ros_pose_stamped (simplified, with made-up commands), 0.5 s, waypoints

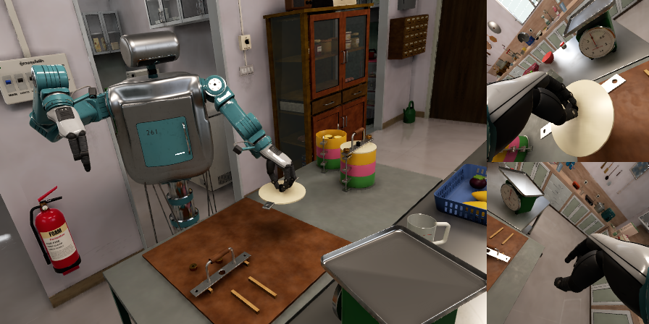R 639 -141 464, 0 0 -100, 94 34 0, 24, tips 15 20 124, 15 74 126, 6 44 74. L 515 373 234, 2 0 -100, -63 -78 -1, 8, tips 14 -34 124, 24 -56 125, 6 -59 125. Base. Camera 1409 136 714, -92 13 -38, 18 98 -11
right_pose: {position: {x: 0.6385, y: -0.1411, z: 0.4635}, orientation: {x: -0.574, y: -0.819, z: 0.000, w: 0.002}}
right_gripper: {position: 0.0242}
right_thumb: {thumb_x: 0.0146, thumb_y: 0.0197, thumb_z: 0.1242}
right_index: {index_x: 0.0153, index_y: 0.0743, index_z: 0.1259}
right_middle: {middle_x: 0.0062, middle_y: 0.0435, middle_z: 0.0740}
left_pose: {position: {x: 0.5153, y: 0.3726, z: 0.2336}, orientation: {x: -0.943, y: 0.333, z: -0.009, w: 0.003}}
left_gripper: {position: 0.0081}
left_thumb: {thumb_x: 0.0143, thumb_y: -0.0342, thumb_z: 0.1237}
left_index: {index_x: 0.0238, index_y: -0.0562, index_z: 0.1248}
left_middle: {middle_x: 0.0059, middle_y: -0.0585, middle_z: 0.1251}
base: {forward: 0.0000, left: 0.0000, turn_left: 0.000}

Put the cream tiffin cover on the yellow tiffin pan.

right_pose: {position: {x: 0.6383, y: -0.1412, z: 0.4637}, orientation: {x: -0.575, y: -0.818, z: 0.000, w: 0.001}}
right_thumb: {thumb_x: 0.0147, thumb_y: 0.0196, thumb_z: 0.1243}
right_index: {index_x: 0.0153, index_y: 0.0741, index_z: 0.1258}
right_middle: {middle_x: 0.0062, middle_y: 0.0436, middle_z: 0.0742}
left_pose: {position: {x: 0.3532, y: 0.4968, z: 0.2338}, orientation: {x: -0.941, y: 0.338, z: -0.006, w: 0.006}}
left_gripper: {position: 0.0000}
left_thumb: {thumb_x: 0.0193, thumb_y: -0.0572, thumb_z: 0.1147}
left_index: {index_x: 0.0213, index_y: -0.0452, index_z: 0.1202}
left_middle: {middle_x: 0.0054, middle_y: -0.0456, middle_z: 0.1183}
